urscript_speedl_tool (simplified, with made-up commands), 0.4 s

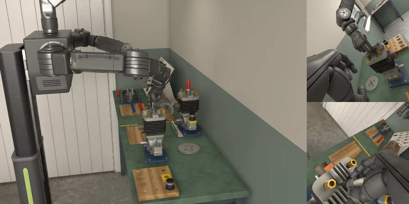R -8 537 1418, 5 99 -14, -36 15 92, 15, tips 13 25 104, 20 52 105, 5 53 105, -8 34 52, -18 33 47. L -84 462 1632, 17 95 -26, -51 31 80, 18, tips 14 -18 90, 14 -60 91, 5 -36 62, -8 -34 55, -18 -32 50. Base. Camera 776, -1 34 94, 100 2 0

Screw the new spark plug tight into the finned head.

right: speedl(in_tool([-0.001, 0.000, 0.000, -0.02, 0.24, 1.66]), a=5)
right: rq_move(255)
right: set_thumb([0.000, 0.000, 0.000])
right: set_index([0.000, 0.000, 0.000])
right: set_middle([0.000, 0.000, 0.000])
right: set_ring([0.000, 0.000, -0.003])
right: set_little([0.000, 0.003, -0.005])
left: speedl(in_tool([-0.001, 0.001, 0.000, 0.00, 0.00, 0.00]), a=5)
left: rq_move(197)
left: set_thumb([0.000, 0.000, 0.000])
left: set_index([0.000, 0.000, 0.000])
left: set_middle([0.000, 0.000, 0.000])
left: set_ring([0.000, 0.000, 0.000])
left: set_little([0.000, 0.000, 0.000])
set_base([0.000, 0.000, 0.000])
